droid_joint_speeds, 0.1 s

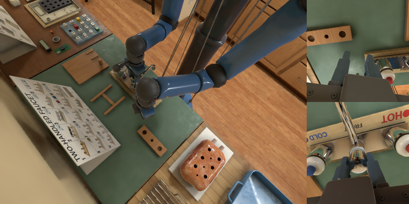R joints 0 -14 127 0 -112 -162, 336 -216 999, 0 0 -100, 32 95 0, 35. L joints -35 25 85 0 -111 1, 489 -71 1037, 0 0 -100, -55 -83 0, 32. Torso joints 831. Base. Camera 714 16 1702, -41 -10 -91, -51 85 13

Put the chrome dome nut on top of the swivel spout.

[-0.02, 0.00, 0.09, -0.02, -0.07, 0.01, 0.73, 0.00, -0.01, 0.02, 0.00, -0.01, 0.00, 0.66, 0.000, 0.000, 0.000, 0.00]
